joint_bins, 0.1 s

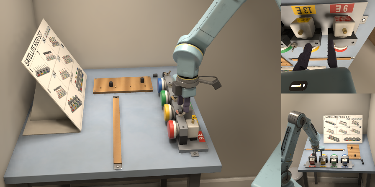R joints -4 26 10 124 -18 35 -40, 459 92 100, 0 0 -100, -79 61 0, 40. Torso joints 512. Base. Camera -4 929 692, 53 -69 -49, -80 -61 -1

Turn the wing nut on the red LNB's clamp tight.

125 130 130 125 126 130 127 143 128 128 128 128
